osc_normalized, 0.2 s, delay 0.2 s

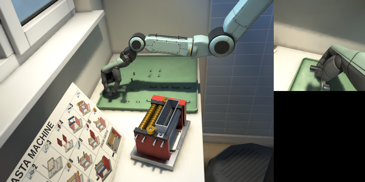R 520 544 54, -20 29 -94, 85 53 -2, 1, tips 18 42 148, 22 70 150, 8 54 76, -13 51 67. Base. Camera -366 913 720, 70 -40 -59, -56 -82 -11

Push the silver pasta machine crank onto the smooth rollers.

[0.003, -0.005, -0.070, 0.007, 0.000, -0.008, 1.00, 0.000, 0.000, 0.000, 0.000, 0.000, 0.000, 0.000, 0.000, 0.000, 0.000, 0.000, 0.000, 0.000, 0.000, 0.000]
